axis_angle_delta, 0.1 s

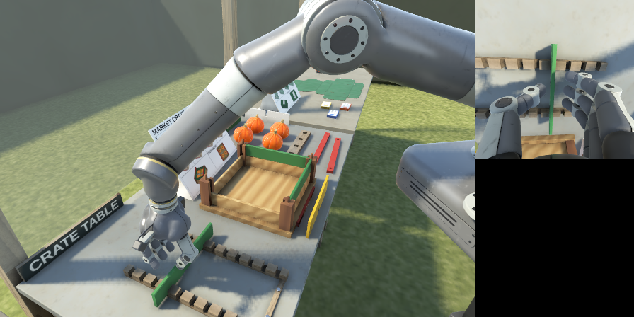R 195 676 98, 4 5 -100, 54 84 7, 32, tips 0 -29 176, 30 27 178, 0 27 178, -30 27 178. Base. Camera -323 556 677, 86 -9 -51, -12 -99 -2

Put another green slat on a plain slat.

position: 0.1 0.0 -0.6; rotation: 0.99 0.11 0.02 0.5; gripper: 3.2; thumb: 0.0 -0.1 0.0; index: 0.0 0.0 0.0; middle: 0.0 0.0 0.0; ring: 0.0 -0.1 0.0
base: 0.0 0.0 0.0
